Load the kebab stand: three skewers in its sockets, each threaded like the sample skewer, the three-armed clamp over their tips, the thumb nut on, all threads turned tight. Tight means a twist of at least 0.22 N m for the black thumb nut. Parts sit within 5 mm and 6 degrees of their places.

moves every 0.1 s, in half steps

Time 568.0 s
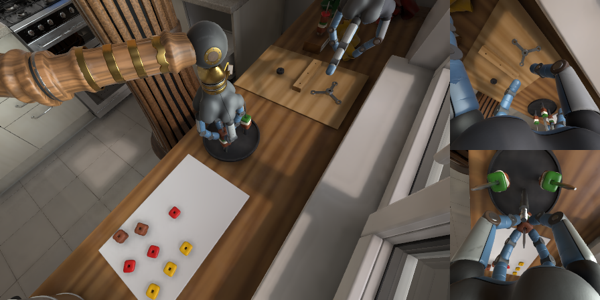C559 R485630344500600500547500412031t500475678i524500678m500525678r474500678e385541318 L587611402500600500579500439036t500528679i646500657m500472679r354500657e576502499

R497492500t500496500i504500500m500504500r496500500
R497472500t500496500i504500500m500504500
R496450499i503500500m500504500
R496428499500498500500t500498500i503500500e503468482
R495418496500496500500i502500501r499500501e504458478
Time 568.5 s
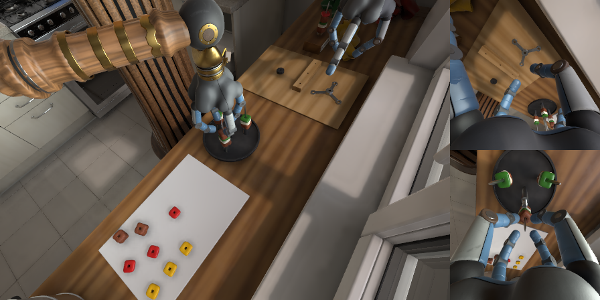C559 R484617344500600499548499412040t500470678i529500678m500530678r470500678e384537316 L587611402500600500579500439036t500528679i646500657m500472679r354500657e576502499

R487428491500490500500
R475448479502486501500
R458474459502482501500
R441496442500480500500e439474488
R430512434500478500500e430476491
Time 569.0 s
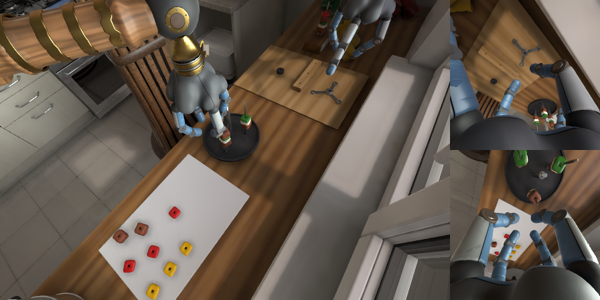C559 R474609333500600499561499421041t500470678i530500679m500530678r469500679e374528311 L587610402500600500579500439036t500528679i646500657m500472679r354500657e576502499

R425518430502478501500e426480496
R425526430502478501500e430486501
R426530428500480500500e435488504
R428536430500480500500e440492508
R429540431500482500500e447492508
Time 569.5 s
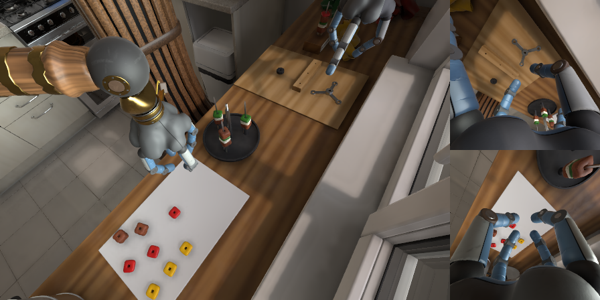C559 R456616315500600501575500434041t500470678i530500679m500530678r469500679e354524312 L586610402500600500579500439036t500528679i646500657m500472679r354500657e576502499

R431542432497482500500
R430542434497480500500
R430542434500480500500
R431542435500480500500e469496509
R431544435500478500500e475494507
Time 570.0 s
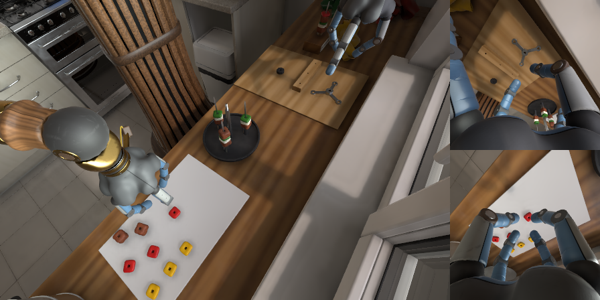C559 R436630294500600501587500451041t500470678i530500679m500530678r469500679e340523315 L586610402500600500579500439036t500528679i646500657m500472679r354500657e576502499

R431542435498480499500e481498506
R436540438497482500500
R443536446497482500500
R455532460500484500500
R468530472500490500500
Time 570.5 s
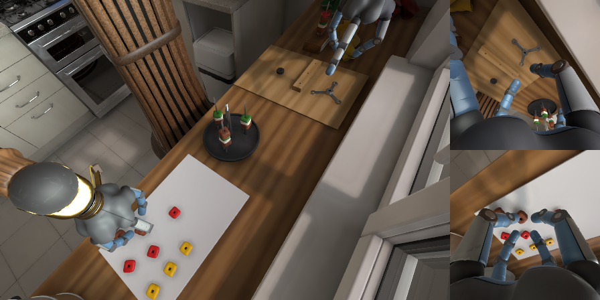C559 R421641279500600501594500467041t500470678i530500679m500530678r469500679e335524317 L586610402500600500579500439036t500528679i646500657m500472679r354500657e576502499

R485526487497494500500
R496520499
R500510503
hold
hold
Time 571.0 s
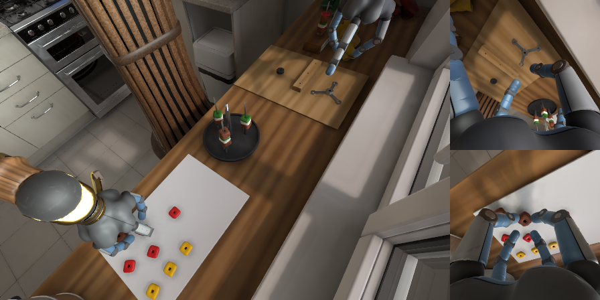C559 R420645277500600500595500469041t500470678i530500679m500530678r469500679e335526318 L586610402500600500579500439036t500528679i646500657m500472679r354500657e576502499

hold
R499514502
R499530502e517516500
R500532503e520516500
R499524502500500500500
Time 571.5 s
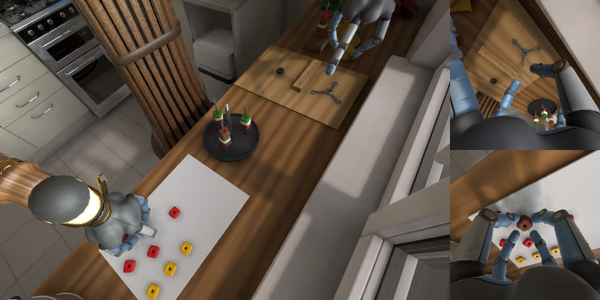C559 R420651277500600500595500468041t500470678i530500679m500530678r469500679e337529318 L586610402500600500579500439036t500528679i646500657m500472679r354500657e576502499

R498512503
hold
hold
hold
Rt500502500i497500500m500498500r503500500
Rt500504500i495500500m500496500r505500500
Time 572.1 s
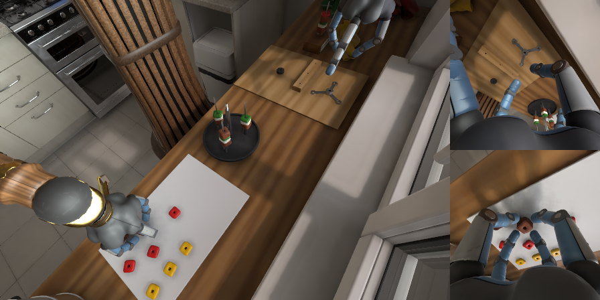C559 R420652278500600500595500468040t500470678i530500679m500530678r470500679e338529318 L586610402500600500579500439036t500528679i646500657m500472679r354500657e576501499

Ri495500500r505500500
Rt500504501i495500500m500496501r505500500
Rt500504501i496500500m500496501r504500500
Rt500501500i496500499m500497499r504500499
Rt500504497i492500496m500494496r508500496
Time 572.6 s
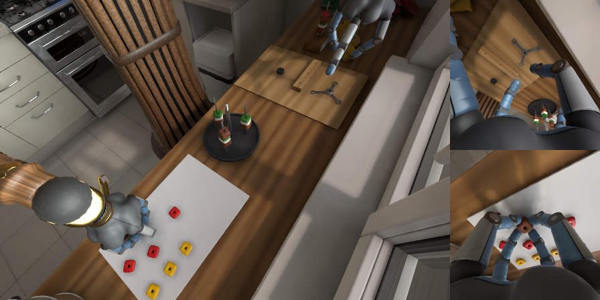C559 R420652278500600500595500468030t500475680i524500679m500525679r475500679e338529318 L586610402500600500579500439036t500528679i646500657m500472679r354500657e576502499

Rt500505496i490499495m500492495r510500495
R500496503
R502476504t500506497i490499495m500492496r510500495
R505456506500502500500i490500495
R522450524500504500500r510500495
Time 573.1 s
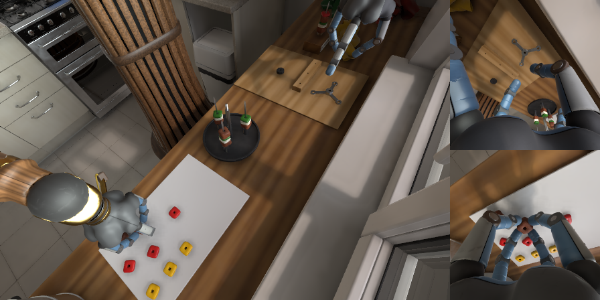C559 R420647278500600500595500468027t500476678i523500678m500523678r477500678e336527318 L586610402500600500579500439036t500528679i646500657m500472679r354500657e576501499

R542450541500504500500e515482486
R559450555500504500500e526482482
R567450564500506500500e536490482
R572450568500506500500e539494484
R572450568502506501500e545494483
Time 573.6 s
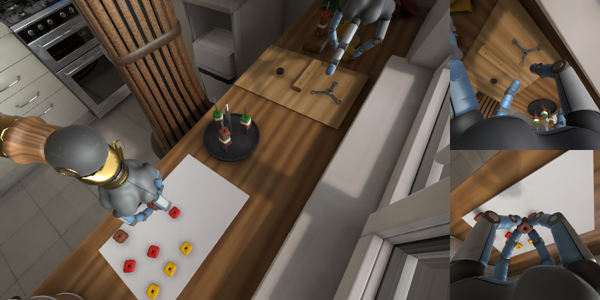C559 R436633293500600499593500463027t500476678i523500678m500523678r477500678e341523314 L586610402500600500579500439036t500528679i646500657m500472679r354500657e576502499

R572450568503506500500e550494482
R569450568501504498500
R569450568500504500500
R570450566502506501500
R570450566502506501500e568496485
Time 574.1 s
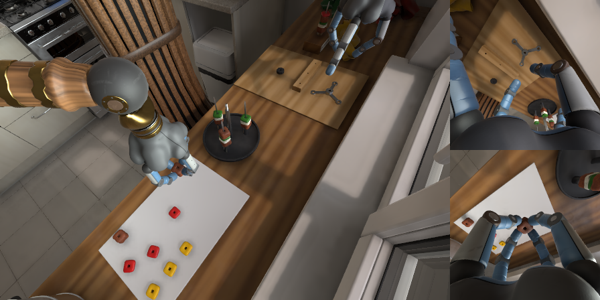C559 R456619312500600500591500458027t500476678i523500678m500523678r477500678e355522311 L586610402500600500579500439036t500528679i646500657m500472679r354500657e576502499

R569450568500506500500e569492486
R571452569501506498500e574496490
R572458570501504498500i489499495m500493497r511499495e581500495
R574466569500504500500e587506499
R574470572500506500500e592506503
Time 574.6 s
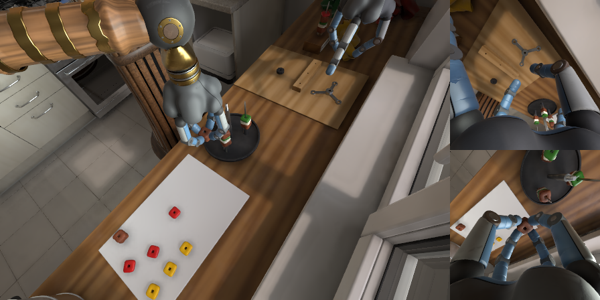C559 R477607331500600500589500453027t500476678i522500678m500523678r477499678e376521308 L587610402500600500579500439036t500528679i646500657m500472679r354500657e576501499

R577480574500506500500e596508508
R577488574501506498500e597508514
R572496570501506498500
R563502563500504500500
R549506551500504500500
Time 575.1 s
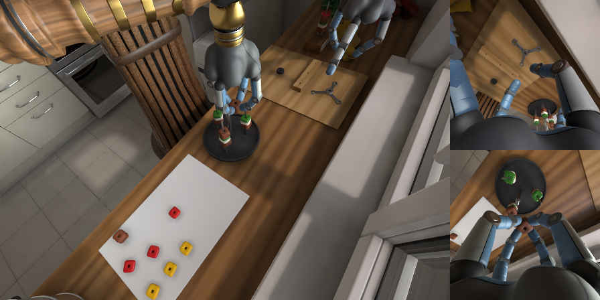C559 R497605351499600500586501448027t500476678i522500678m499523678r477499678e401524313 L587611402500600500579500439036t500528679i646500657m500472679r354500657e576501499

R537506537
R522504524500502497500
R511502513e516500505
R502500504
R499498502
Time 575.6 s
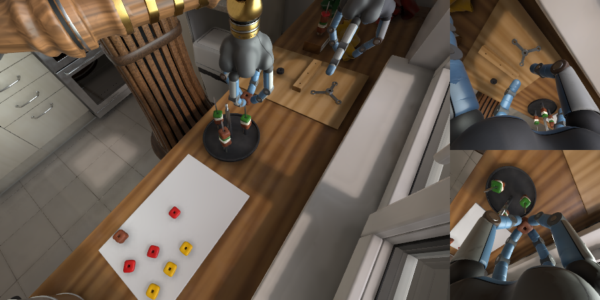C559 R504607357499600500585500447027t500476678i522500678m500523678r477499678e409525316 L587611402500600500579500439036t500528679i646500657m500472679r354500657e576502499

hold
hold
Ri489498494m501494497r511500494
hold
hold
hold
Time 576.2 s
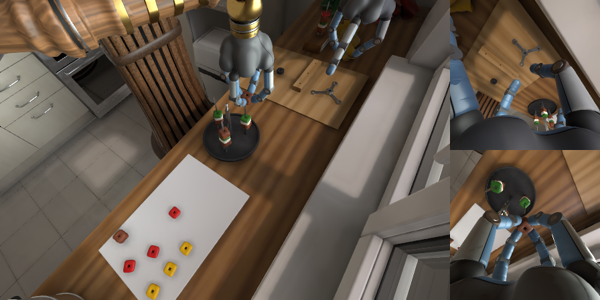C559 R504606357500600500585500447027t500476678i523500678m500523678r477500678e408525316 L587611402500600500579500439036t500528679i646500657m500472679r354500657e576502499

hold
R496498499
hold
Rm499495498r511499495
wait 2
R496500502
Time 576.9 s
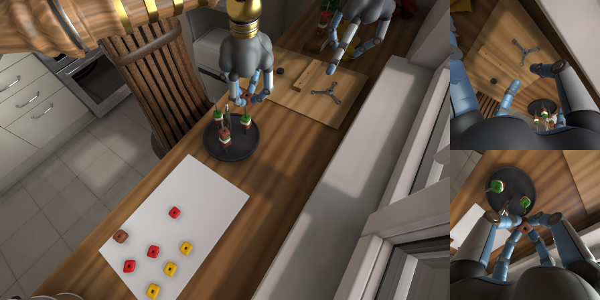C559 R504606357500600500585500447027t500476678i522500678m499523678r477500678e408525316 L587611402500600500579500439036t500528679i646500657m500472679r354500657e576502499

R495502506
R495502511
R495502511
R495504511
R496506509
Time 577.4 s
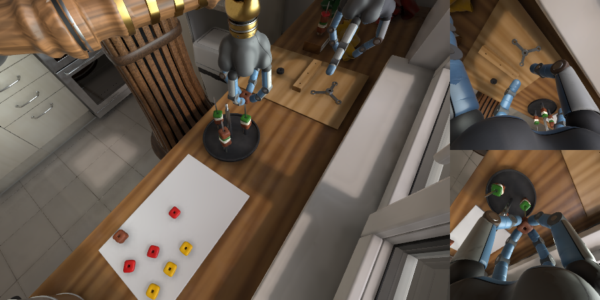C559 R503608359500600500585500447027t500476678i522500678m499523678r477500678e408526316 L587611402500600500579500439036t500528679i646500657m500472679r354500657e576502499

R494506508
R494506508
R496506509
R495508506
R496508502
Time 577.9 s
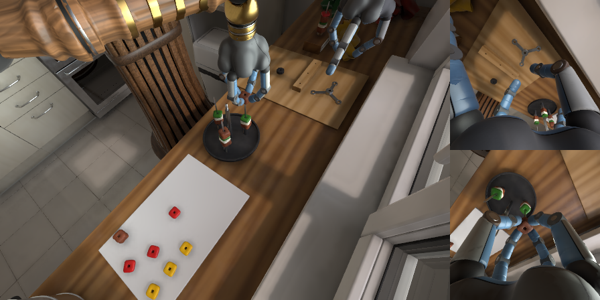C559 R502610361500600500585500447027t500476678i522500678m499523678r477500678e409528317 L587611402500600500579500439036t500528679i646500657m500472679r354500657e576502499

R497508500
R497510500
hold
R498502499
hold
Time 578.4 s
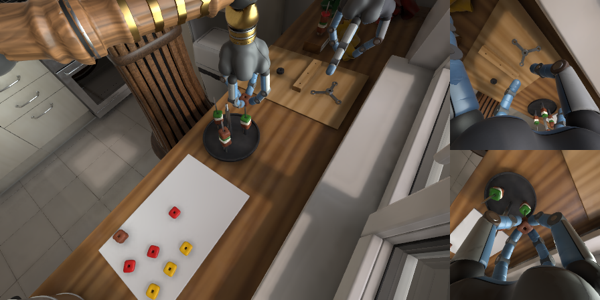C559 R503612361500600500585500447027t500476678i522500678m499523678r477500678e409529317 L587611402500600500579500439036t500528679i646500657m500472679r354500657e576502499

Ri489500495m501495498r512498494
hold
R494512501
R496536499e502512507
R497556500e503520512
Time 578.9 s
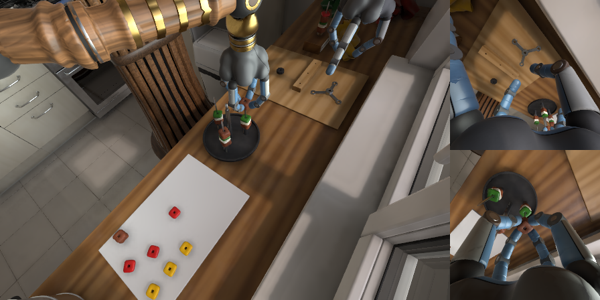C559 R503618361500600500585500447027t500476678i522500678m500523678r477499678e409530318 L587610402500600500579500439036t500528679i646500657m500472679r354500657e576502499

R499564502e503530517
R497556500e502526514
R497540500
R497522500
Ri488499494r512499494
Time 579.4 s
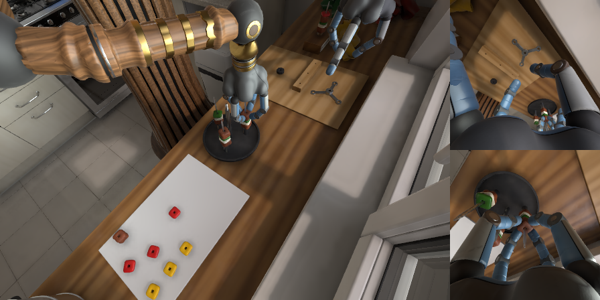C559 R503630361500600500585500447027t500476678i522500678m500523678r477499678e409536321 L587611402500600500579500439036t500528679i646500657m500472679r354500657e576501499

hold
hold
hold
R497500500t500503499i493499497m500497499r507499497
Rt500501500i499500500m500499500r501500500
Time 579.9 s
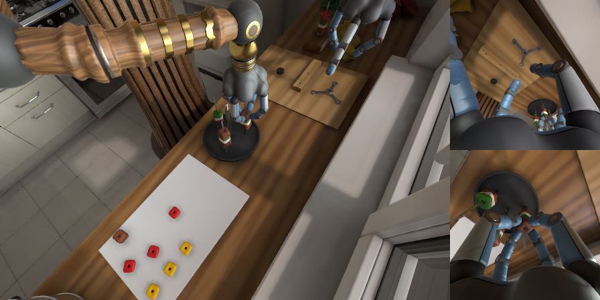C559 R503630361500600500585500447028t500476678i522500678m500523678r477499678e409536321 L587611402500600500579500439036t500528679i646500657m500472679r354500657e576501499

Rt500499500i501500500m500501500r499500500
Rt500499500i501500500m500502500r499500500
R497496500t500498499i502500499m500502499r498500499
R497492500t500497499i502500499m500503499r498500499
R497472500t500497500i503500500m500503500r497500500
R497450500i504500500m500503500r496500500
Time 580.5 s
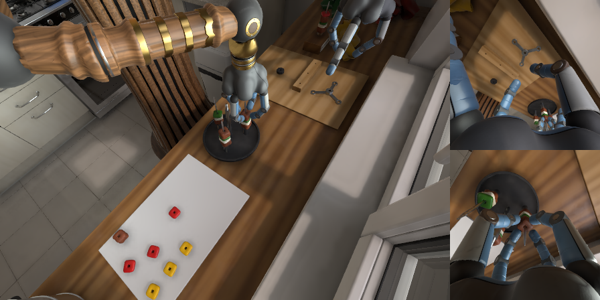C559 R503627361500600500585500447035t500472678i526500678m500527678r473499678e409535321 L587611402500600500579500439036t500528679i646500657m500472679r354500657e576502499

R496426499t500498501i504500501m500503501e502466484
R492414497r497500501e500458480
R481424486t500498501e487462478
R464442471i501500500e466470475
R441464452r500501500e440478474
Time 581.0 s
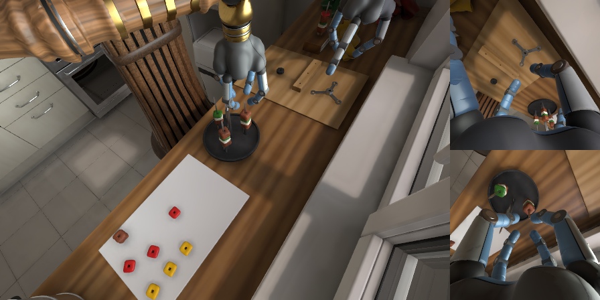C559 R499608357500600500585499447040t500470679i530500679m500530678r469499679e404526315 L587611402500600500579500439036t500528679i646500657m500472679r354500657e576502499

R426480438e419486475
R419492431e411488479
R418500430502502501500m500501500e409492485
R419506431e411490489
R420512434e415490495
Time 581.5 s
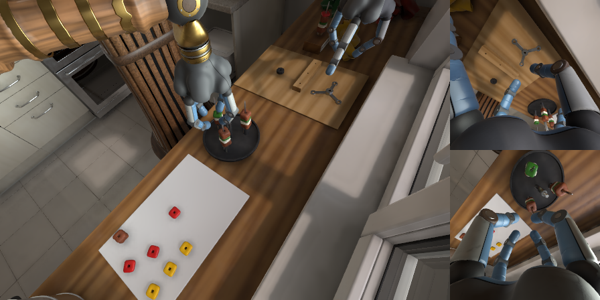C559 R478606339500600500584500446041t500469679i530500679m500530678r470500679e378523309 L586610402500600500579500439036t500528679i646500657m500472679r354500657e576502499

R421518432e417492499
R421524432e420496504
R421530435e424500509
R421534435e429502512
R424536434500502500500e433500513
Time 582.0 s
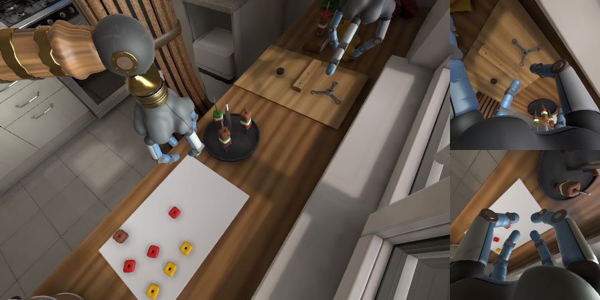C559 R457613320500600501584500446041t500469679i530500679m500531678r470500679e354522311 L586610402500600500579500439036t500528679i646500657m500472679r354500657e576502499

R423536436e441498513
R424536437e444500516
R424536437e448500517
R426536436e454500516
R426538436e458502516
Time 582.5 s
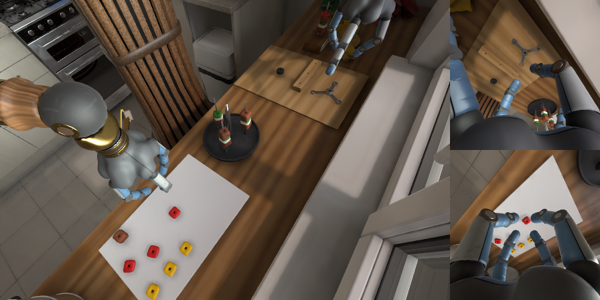C559 R436624301500600501584500446041t500469679i530500679m500531678r470500679e337521315 L586610402500600500579500439036t500528679i646500657m500472679r354500657e576502499

R424536437497502500500e463504517
R423536436e468504516
R424536437e471506516
R427536437e478506513
R431534442e485508511
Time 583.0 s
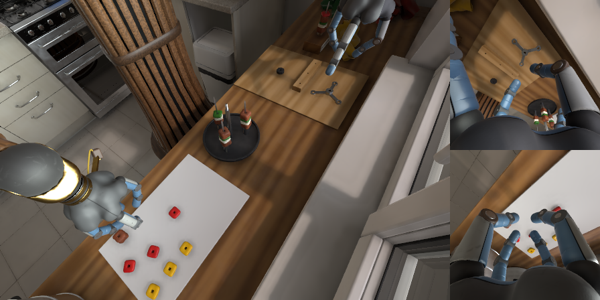C559 R416635283500600500584500445041t500469679i530500679m500531678r470500679e327522320 L586610402500600500579500439036t500528679i646500657m500472679r354500657e576502499

R438530450e492508507
R451528462500502500500
R467526474
R485524489
R497518498
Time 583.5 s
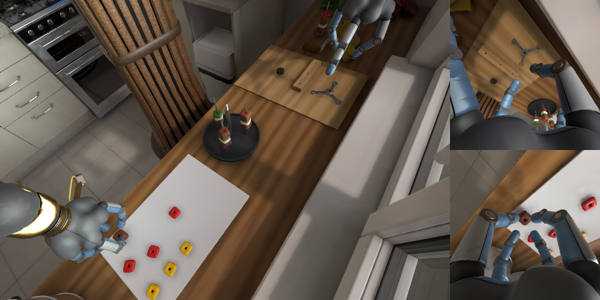C559 R404643273500600501583500444041t500469679i530500679m500531678r470500679e325525322 L586610402500600500579500439036t500528679i646500657m500472679r354500657e576502499

R500508503
hold
hold
R499498502
hold
hold
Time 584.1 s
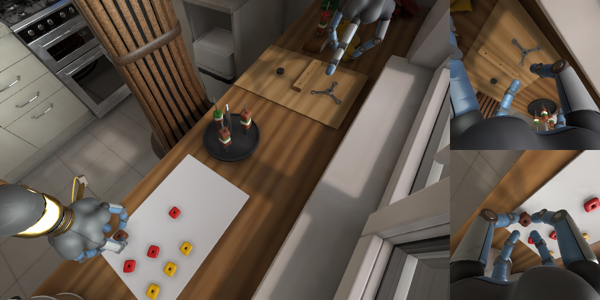C559 R404645273500600501583500444041t500469679i530500679m500531678r470500679e326526322 L586610402500600500579500439036t500528679i646500657m500472679r354500657e576502499

R502498501
R503498502
R502498504
hold
hold
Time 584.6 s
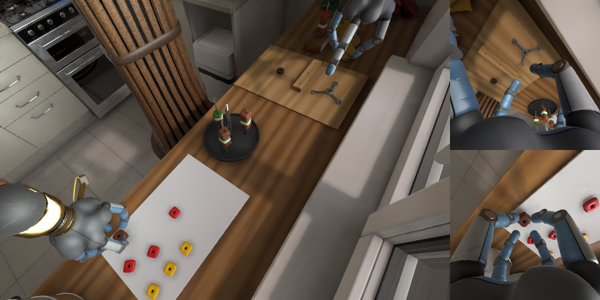C559 R405645273500600501583500444041t500469679i530500679m500531678r470500679e326526322 L586610402500600500579500439036t500528679i646500657m500472679r354500657e576502499

R499516502
R499532502
R499532504
R499522502
R500510503
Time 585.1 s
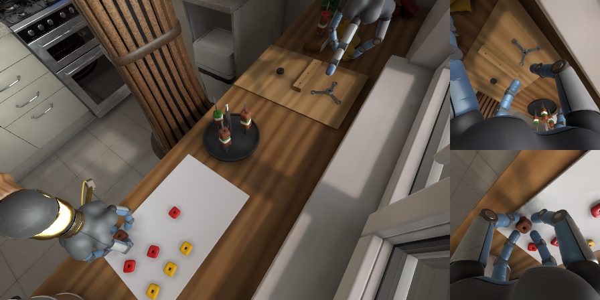C559 R405652273500600501583500445041t500469679i530500679m500531678r470500679e328530323 L586610402500600500579500439036t500528679i646500657m500472679r354500657e576502499

R499502502
hold
hold
Rt500503500i498500500m500498500r503500500
Rt500505500i495500500m500496500r505500500
Rt500505500r505500500
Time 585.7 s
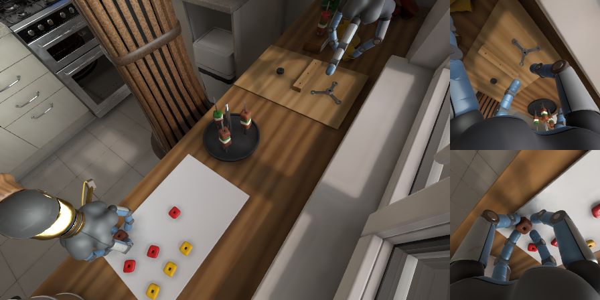C559 R405652273500600501583500444035t500473679i527500679m500528678r473500679e328531323 L586610402500600500579500439036t500528679i646500657m500472679r354500657e576502499

Rt500505500i495500500m500496500r506500500
Ri496500500m500496500
Rm500496501
Rt500503498i496500497m500497498r505500497
Rt500506497i492500496m500493496r509500495
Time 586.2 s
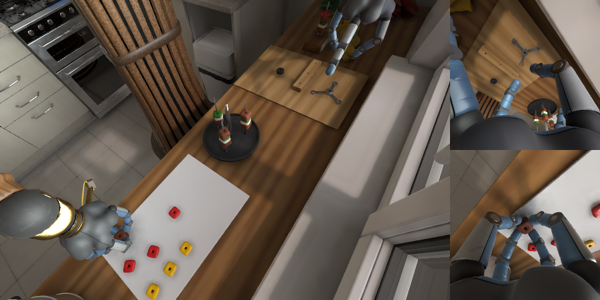C559 R405652273500600501583500444028t500477679i524500678m500525679r477500679e328531323 L586610402500600500579500439036t500528679i646500657m500472679r354500657e576502499

R500494503t500504497i494500496m500496496r507500496e506496495
R501476506500502500500t500504498i494499497m500495497e498482493
R505458511500506500500t500505497i492499496m500493497r508500496
R519456529500512500500r509500496
R536462546500516500500t500506497i491499496m500492496r509500495
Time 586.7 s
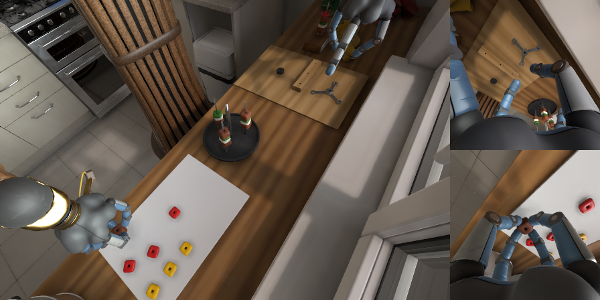C559 R408644277500600500579500439027t500477678i523500678m500524678r478500678e326527323 L586610402500600500579500439036t500528679i646500657m500472679r354500657e576502499

R552466565500520500500r510499495
R559466578500524500500e514504495
R563466583500526500500e520506493
R563464583500524500500
R563466583502524501500
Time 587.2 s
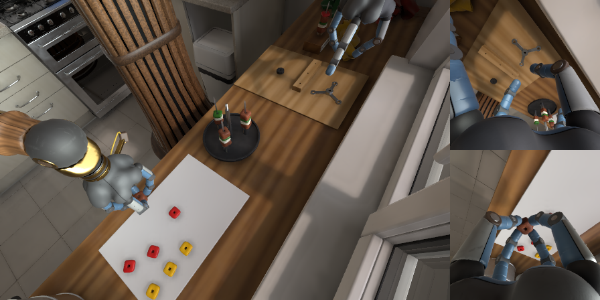C559 R423636296500600499565499424027t500477678i523500678m500524677r478500678e328528323 L586610402500600500579500439036t500528679i646500657m500472679r354500657e576502499

R561466582502524501500
R563466583501524498500e538522493
R561466582501526498500e543522492
R561466582500526500500e549528494
R563466583500524500500e556532494
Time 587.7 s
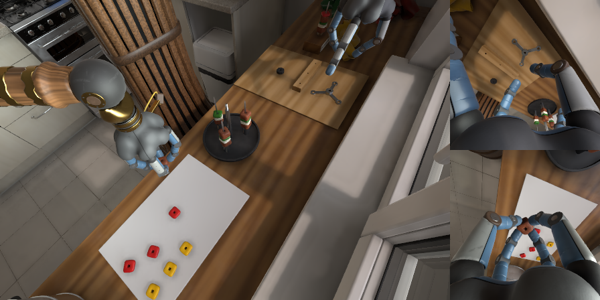C559 R442625321500600499542499409027t500477678i523500678m500524677r478500678e337535322 L586610402500600500579500439036t500528679i646500657m500472679r354500657e576502499

R563466583502524501500e564532494
R561466582502524501500e567534497
R561466582500524500500e569534501
R561466582500524500500e575534503
R561466582501524498500e580534506
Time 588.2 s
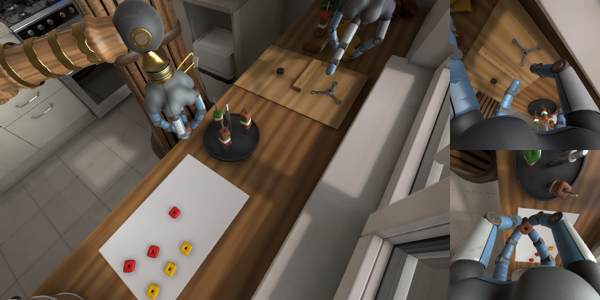C559 R459616344500600500520500402027t500477678i523500678m500524677r478500678e355544322 L587610402500600500579500439036t500528679i646500657m500472679r354500657e576501499

R561466582501526498500e583534509
R558468577500524500500e585530510
R551472569500520500500e582522510
R540478557500516500500e567500500
R529482541500512500500e555478486
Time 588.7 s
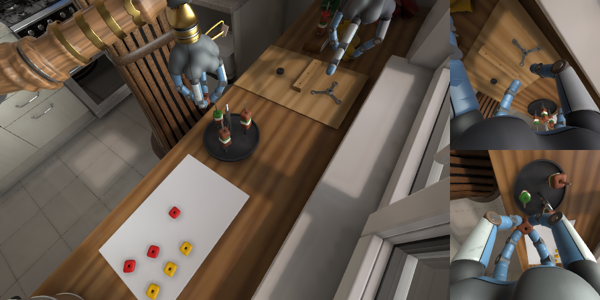C559 R473608363499600500500500400027t500477678i523500678m500524677r478500678e376550324 L587610402500600500579500439036t500528679i646500657m500472679r354500657e576502499

R518488526501508498500e535482489
R508492513501504498500
R501496506
R498498503
hold
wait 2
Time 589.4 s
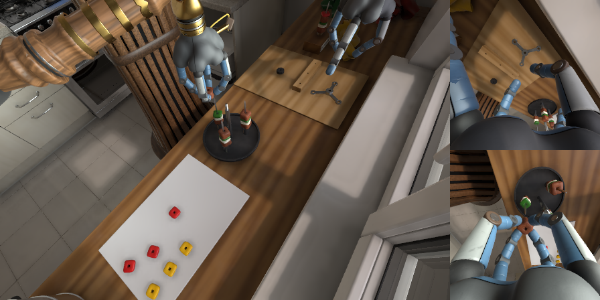C559 R476607366500600500497500400026t500477678i523500678m500524677r478500678e381548323 L587611402500600500579500439036t500528679i646500657m500472679r354500657e576502499

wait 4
R496500499
R494500498
R496498499
hold
hold
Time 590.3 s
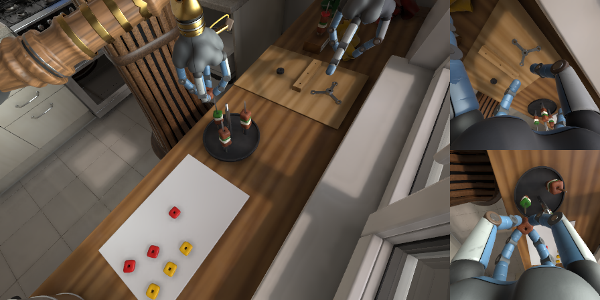C559 R475607365500600500497500400026t500477678i523500678m500524677r478500678e381548323 L587611402500600500579500439036t500528679i646500657m500472679r354500657e576502499

hold
R500500503
R504502505
R504504508
R504504508
R505504506
